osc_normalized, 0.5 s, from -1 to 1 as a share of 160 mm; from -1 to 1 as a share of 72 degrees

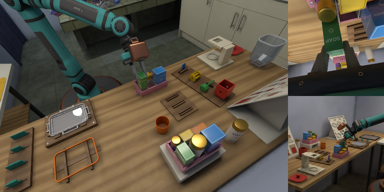R 529 301 921, 63 0 -78, 1 100 0, 31. Camera 1004 114 1361, -61 24 -76, 46 88 -10

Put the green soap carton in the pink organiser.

[0.002, 0.000, -0.029, -0.003, -0.025, 0.000, 0.50]
